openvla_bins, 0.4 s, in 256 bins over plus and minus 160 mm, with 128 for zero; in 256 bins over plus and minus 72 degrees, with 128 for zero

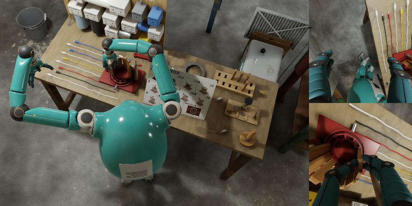R -284 -235 1917, -6 45 89, -99 8 -10, 5, tips 0 -12 145, 12 10 147, -12 11 146. L -645 -152 1677, -3 43 90, 66 -67 34, 126, tips 0 75 145, 12 -74 147, -12 -74 147. Base. Camera 1771, 3 -44 -90

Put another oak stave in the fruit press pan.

128 128 128 128 128 128 18 128 104 141 128 148 138 128 147 137 128 128 128 128 128 128 255 128 128 128 128 128 128 128 128 128 128 128 128
